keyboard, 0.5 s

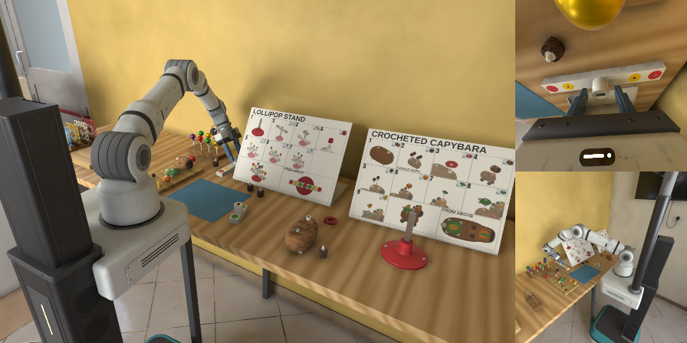R -95 585 1394, 37 87 -32, 64 0 77, 50. Base. Camera 631, 0 43 91, 100 1 0

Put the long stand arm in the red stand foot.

> f8 x40
